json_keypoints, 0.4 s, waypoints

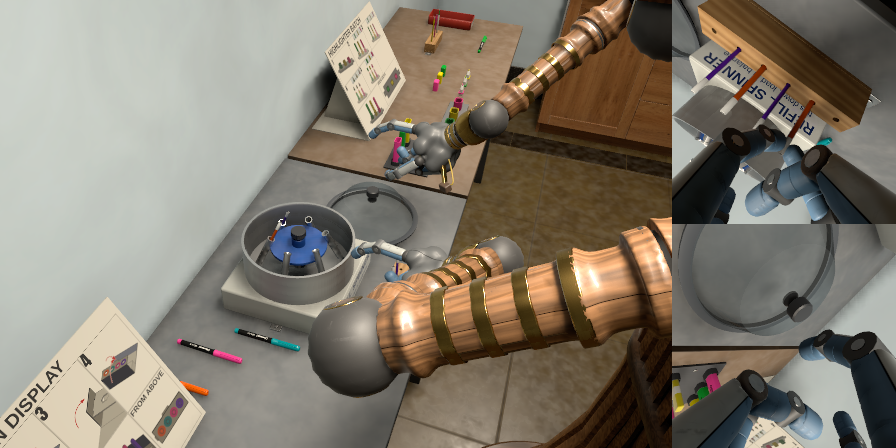R 457 -582 954, 65 -29 -70, 64 -29 71, 47, tips 0 31 134, 34 0 179, 0 97 179, -34 0 179. L 453 -174 932, 63 -32 -71, -63 32 -70, 47, tips 0 -31 133, 11 0 178, 0 -97 179, -12 0 179. Base. Camera 454 676 1829, 9 -75 -65, -99 -14 2
{"right": {"points": [379.4, -547.8, 1038.3, 435.7, -572.4, 929.9, 479.0, -591.6, 977.5], "thumb": [0.0, 30.7, 133.6], "index": [34.3, -0.2, 179.0], "middle": [0.1, 97.5, 178.7], "ring": [-34.3, 0.5, 178.6]}, "left": {"points": [378.1, -134.7, 1017.1, 432.0, -162.8, 908.4, 474.3, -184.3, 955.5], "thumb": [0.0, -30.5, 133.0], "index": [10.7, 0.0, 178.4], "middle": [-0.1, -97.0, 178.9], "ring": [-12.0, 0.1, 179.0]}, "base": [0.0, 0.0, 0.000]}

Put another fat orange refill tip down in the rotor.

{"right": {"points": [379.7, -547.2, 1038.5, 435.9, -571.8, 930.0, 479.4, -591.1, 977.8], "thumb": [0.0, 30.8, 133.7], "index": [34.5, -0.2, 178.9], "middle": [0.1, 97.1, 178.5], "ring": [-34.4, 0.4, 178.5]}, "left": {"points": [377.9, -134.9, 1057.0, 432.0, -162.6, 948.3, 474.4, -184.4, 995.7], "thumb": [0.0, -30.9, 133.0], "index": [4.7, -0.9, 174.2], "middle": [-0.1, -96.8, 178.7], "ring": [-6.7, 0.9, 176.3]}, "base": [0.0, -0.4, 0.000]}
